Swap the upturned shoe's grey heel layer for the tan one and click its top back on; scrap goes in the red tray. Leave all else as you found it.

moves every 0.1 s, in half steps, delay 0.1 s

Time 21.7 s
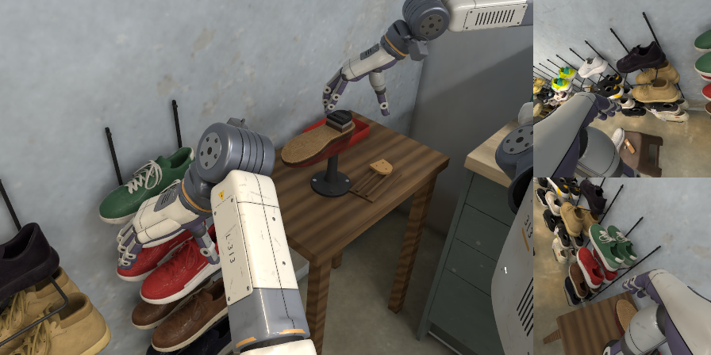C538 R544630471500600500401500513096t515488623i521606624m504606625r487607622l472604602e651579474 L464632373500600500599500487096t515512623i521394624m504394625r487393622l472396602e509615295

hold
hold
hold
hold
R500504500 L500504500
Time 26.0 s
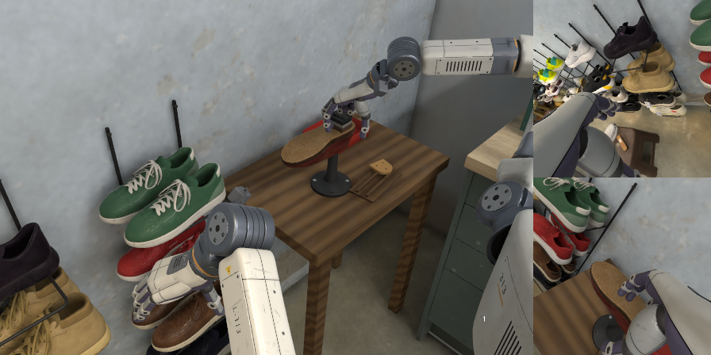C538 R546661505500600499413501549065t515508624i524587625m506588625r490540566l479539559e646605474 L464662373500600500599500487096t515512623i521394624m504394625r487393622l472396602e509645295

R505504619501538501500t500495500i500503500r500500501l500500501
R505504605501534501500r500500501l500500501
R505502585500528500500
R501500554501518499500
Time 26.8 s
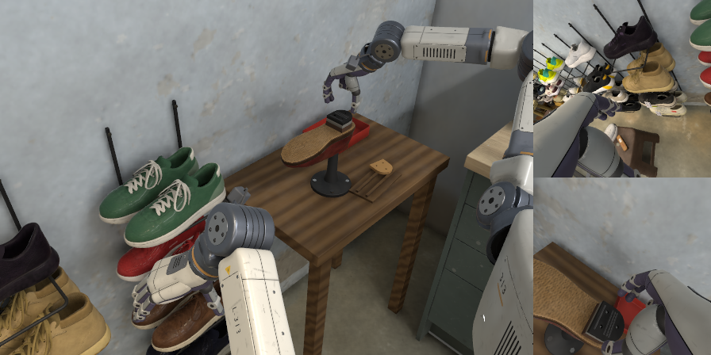C538 R547661533500600500432501573066t515506624i524588625m506587625r490540566l479539560e638606479 L464662373500600500599500487096t515512623i521394624m504394625r487393622l472396602e509645295

R500516500501502501500
R500532500503502503500e500496497
R500538500503500503500e500498497
R500534500
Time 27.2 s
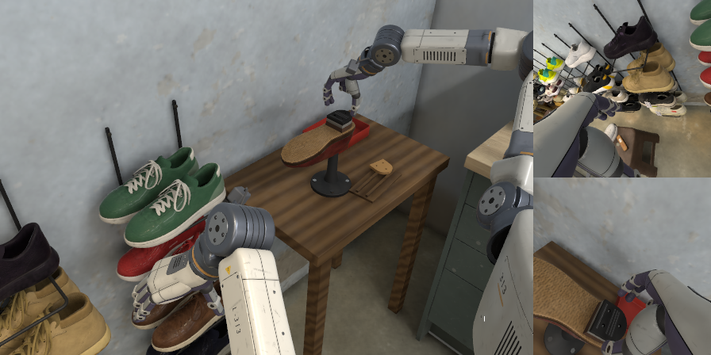C538 R547665533499600501432499573066t515506624i524588625m506587625r490540566l479539560e638605478 L464662373500600500599500487096t515512623i521394624m504394625r487393622l472396602e509645295

R500530500501500501500
R500526500
R500516500
hold
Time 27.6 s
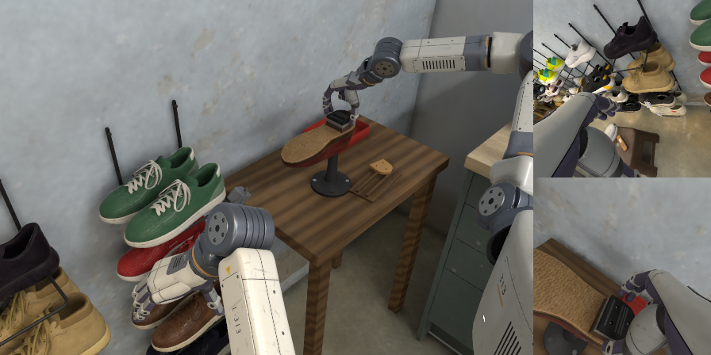C538 R547671533498600502432498573066t515506624i524588625m506587625r490540566l479539560e637606479 L464662373500600500599500487096t515512623i521394624m504394625r487393622l472396602e509645295

hold
Rt500507500i500494500m500494500
Rt500513500i500488500m500488500
Rt500512500i500488500m500488500
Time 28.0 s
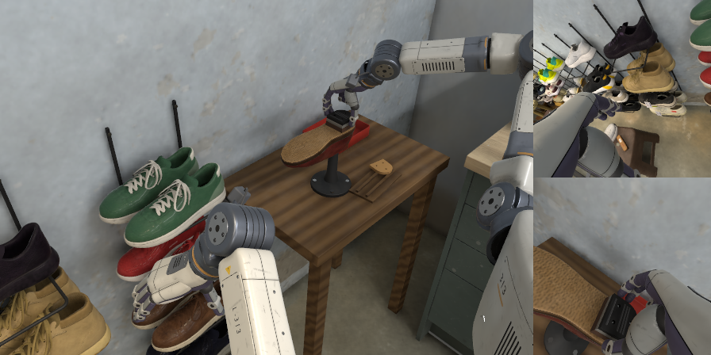C538 R547671533498600502432498573055t515512625i524582626m506582626r490540566l479539560e637606479 L464662373500600500599500487096t515512623i521394624m504394625r487393622l472396602e509645295

Rt500506500m500491500
Rt501515498m500493498r500500499l500500499
Rt502533492i498486497m500486495r500500497l501500497
Rt504546484i498479495m500479492
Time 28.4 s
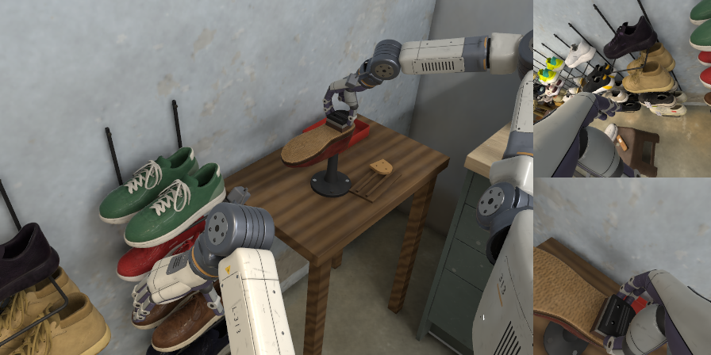C538 R547671533498600502432498573051t515513625i524580626m506580626r490540566l479539559e637606479 L464662373500600500599500487096t515512623i521394624m504394625r487393622l472396602e509645295

R500496500t504544485i498478495r500500497l501501497
R500492500t504545484i498475494m499476492r500500497l501500497
R500488500r500500497
R500484500i498475495r500500497l500500498
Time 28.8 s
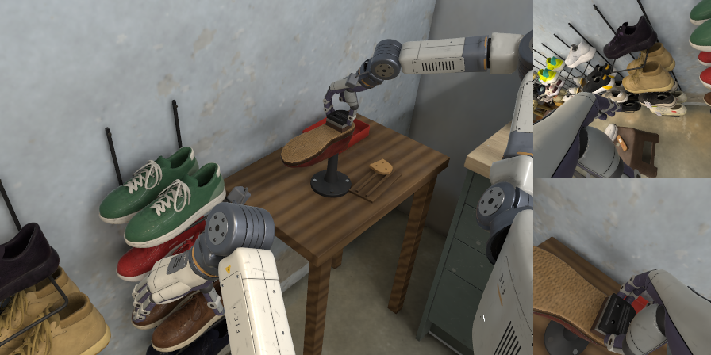C538 R547671533499600501432498573049t515515625i524580625m506580625r490540561l479539555e637606479 L464662373500600500599500487096t515512623i521394624m504394625r487393622l472396602e509645295

R500482500
R500478500r500501497l500500498
R501488499
R500490500l500501498
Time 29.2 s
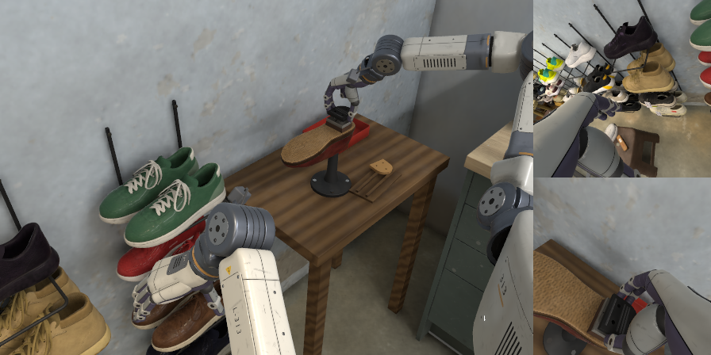C538 R547668533498600502432498573049t515515625i524579625m506579625r490540558l479540553e638606479 L464662372500600500599500487096t515512623i521394624m504394625r487393622l472396602e509645295

R499486501
R500482500r499501499
R501486499
hold
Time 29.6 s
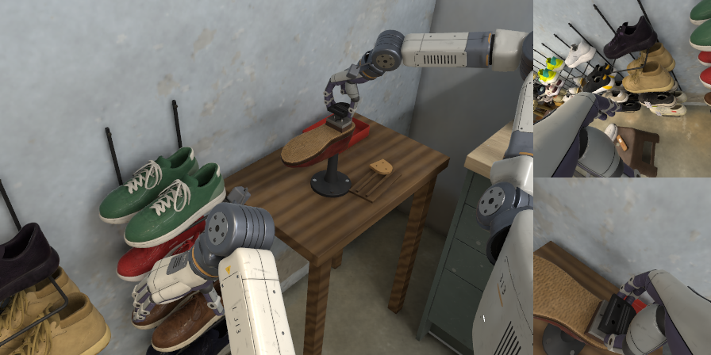C538 R547665533498600502432498573049t515515625i524579625m506579625r490541557l478541552e638605478 L464662373500600500599500487096t515512623i521394624m504394625r487393622l472396602e509645295

Rm500477493r500501499l500501499
hold
hold
R519492483t503541487i498479496m499479494r500501499
